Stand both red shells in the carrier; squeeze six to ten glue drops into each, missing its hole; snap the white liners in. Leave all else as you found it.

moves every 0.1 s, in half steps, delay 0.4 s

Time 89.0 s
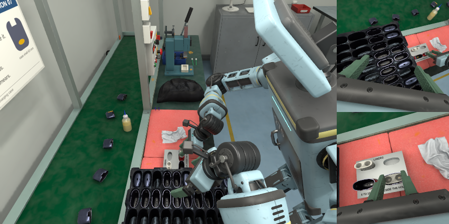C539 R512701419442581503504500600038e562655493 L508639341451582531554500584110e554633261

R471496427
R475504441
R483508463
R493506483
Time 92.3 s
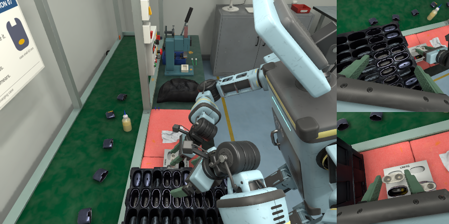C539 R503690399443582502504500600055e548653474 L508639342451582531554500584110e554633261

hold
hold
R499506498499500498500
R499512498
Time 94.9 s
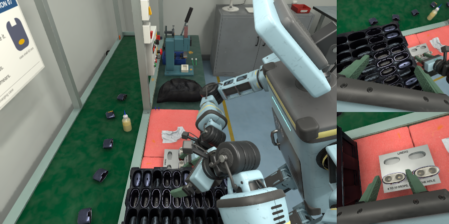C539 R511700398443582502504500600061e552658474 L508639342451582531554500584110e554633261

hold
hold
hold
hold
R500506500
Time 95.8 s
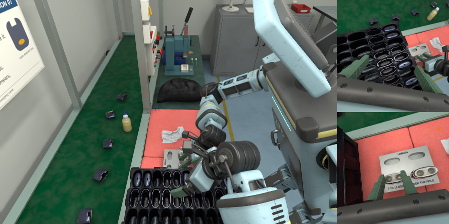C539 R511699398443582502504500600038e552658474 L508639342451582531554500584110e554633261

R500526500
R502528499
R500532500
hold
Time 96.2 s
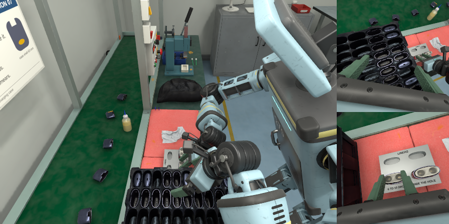C539 R511701398443582502504500600038e553659474 L508638342451582531554500584110e554632261

hold
L496500499499500498500
hold
hold
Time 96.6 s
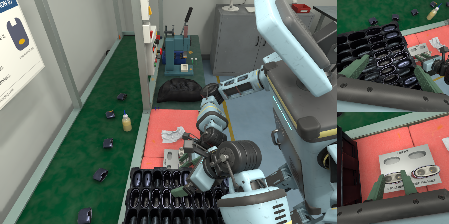C539 R511701398442581502504500600038e553659474 L508638342451582531554500584110e554633261

R501524502
R500514500
R500496500
R502474501 L498500501
R505448505
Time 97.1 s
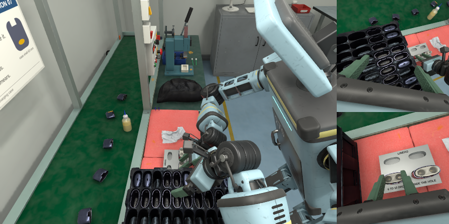C539 R511701398442581503504500600038e553659474 L508638341452582531554500584110e554632261

R509432510498500501540
R515426517500500500540
R520422519500500500540
R521422521499500498540
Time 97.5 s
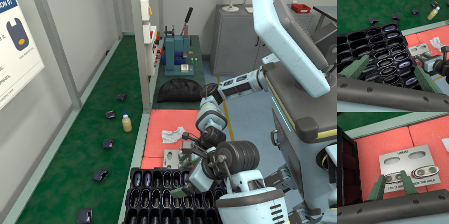C539 R511700398443582502504500600038e552658474 L508639341452582531554500584110e554633261

R519428522500500500538e484452517
R515446517e480444516
R509466510e484452511
R504484505e491474507
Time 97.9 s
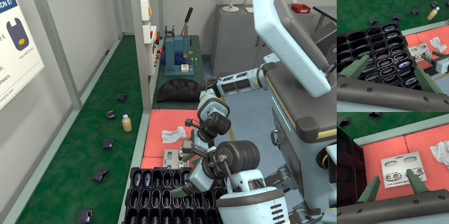C539 R514683402443582502504500600072e550652477 L508638342452582531554500584110e554632261

hold
hold
hold
hold
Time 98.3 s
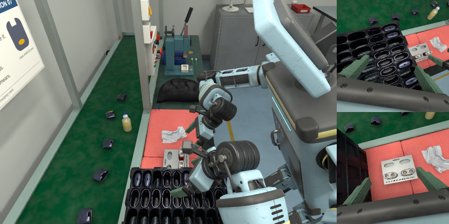C539 R517671406443582502504500600110e546642480 L508639341452582531554500584110e554633261

hold
hold
hold
hold
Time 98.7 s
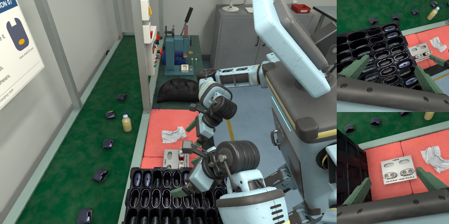C539 R517670406443582502504500600110e546641481 L508639341452582531554500584110e554633261

hold
hold
hold
hold
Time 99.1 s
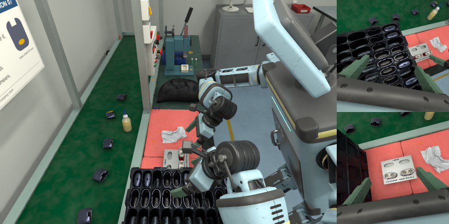C539 R517670406443582502504500600110e546641481 L508639342452582531554500584110e554633261

done
